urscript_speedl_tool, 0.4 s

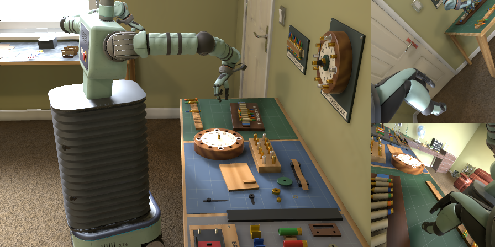R 167 689 1738, 17 96 -23, -80 0 -60, 14, tips 13 21 104, 13 58 106, 5 37 62. L -262 550 2265, 0 100 1, -100 0 -3, 26, tips 13 -12 104, 13 -66 105, 5 -36 62. Base. Camera 753, 0 42 91, 100 1 0

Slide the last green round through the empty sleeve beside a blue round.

speedl(in_tool([-0.082, 0.033, -0.024, -0.37, 0.00, 1.28]), a=5) # right
rq_move(211) # right
set_thumb([0.000, 0.000, 0.000]) # right
set_index([0.000, 0.000, 0.000]) # right
set_middle([0.000, 0.000, 0.000]) # right
speedl(in_tool([0.000, 0.000, 0.000, 0.00, 0.00, 0.00]), a=5) # left
rq_move(170) # left
set_thumb([0.000, 0.000, 0.000]) # left
set_index([0.000, 0.000, 0.000]) # left
set_middle([0.000, 0.000, 0.000]) # left
set_base([0.000, 0.000, 0.000])
